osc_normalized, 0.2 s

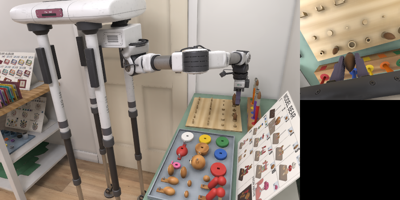R 719 151 103, 1 1 -100, 1 100 1, 25. Base. Camera 686 -1002 615, -33 85 -41, 94 33 -6

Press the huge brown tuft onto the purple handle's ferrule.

[0.073, -0.092, 0.242, 0.000, 0.000, 0.000, 1.00, 0.000, 0.000, 0.000]
